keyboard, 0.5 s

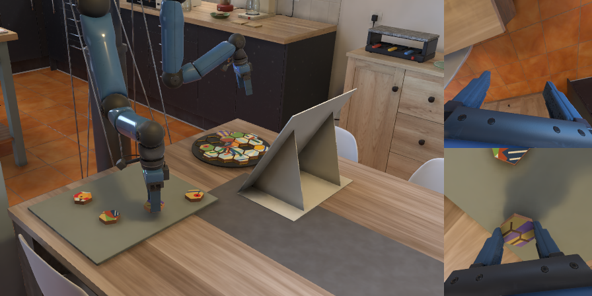R -183 769 1216, 1 100 0, -27 0 96, 53. L 125 704 2101, 21 97 7, -29 0 96, 94. Base. Camera 1568, 1 43 90, 100 -3 0

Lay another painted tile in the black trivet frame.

R> d38 r12 w123 x10
